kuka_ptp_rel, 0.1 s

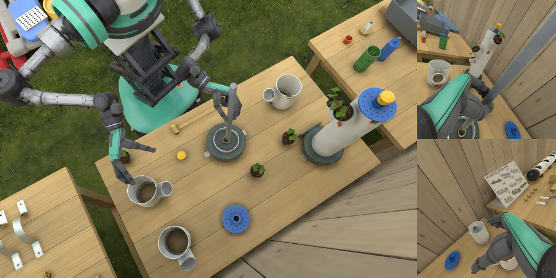R joints 49 87 -31 126 -147 72 -40, 573 -393 312, 79 21 -58, 25 -97 -1, 96, tips 15 -12 123, 21 106 124, 4 106 125, -13 107 122, -28 104 102. L joints 60 -2 -51 92 -24 -87 130, 654 -70 284, 78 -45 -43, -50 -86 -1, 12, tips 14 -33 124, 24 -58 126, 6 -62 125, -10 -43 56, -22 -42 51. Torso joints 178. Base. Camera 859 -390 1138, -23 23 -95, 72 69 0

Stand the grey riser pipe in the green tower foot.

R: PTP_REL {A1 0.00, A2 -0.03, A3 -0.01, A4 -0.06, A5 0.00, A6 -0.03, A7 -0.03}
L: PTP_REL {A1 -0.05, A2 -0.07, A3 -0.02, A4 -0.24, A5 -0.09, A6 0.18, A7 0.09}
L: GRIP(0.0)
